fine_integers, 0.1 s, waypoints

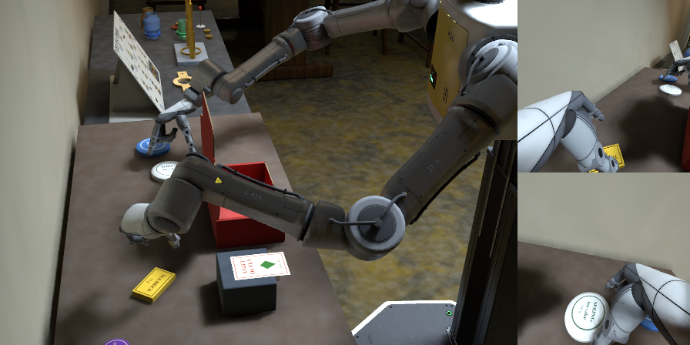R 774 -228 59, 0 41 -91, 100 -4 -2, 73, tips 9 -10 133, 17 111 135, 6 47 81, -11 44 72. L 758 271 135, -17 -45 -88, -93 38 -2, 49, tips 11 -7 135, 17 -97 138, 7 -47 79, -11 -44 70. Base. Camera 586 1376 948, -3 -86 -51, -100 3 1
77390,-22773,5856,-20318,-19407,-4129,7281,874,-1014,13300,1669,11060,13483,642,4714,8060,-1113,4374,7155,75796,27117,13524,15045,-22470,4065,4859,1140,-727,13489,1668,-9695,13810,664,-4718,7911,-1084,-4351,7044,0,0,0

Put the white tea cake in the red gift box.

77819,-22846,5028,-20155,-19561,-4182,7297,877,-993,13308,1655,11241,13481,633,4677,8103,-1115,4376,7148,76747,28225,10979,15130,-22842,3718,5978,1030,95,13405,1563,-10599,13569,663,-4697,8072,-1085,-4274,7144,6,7,-2
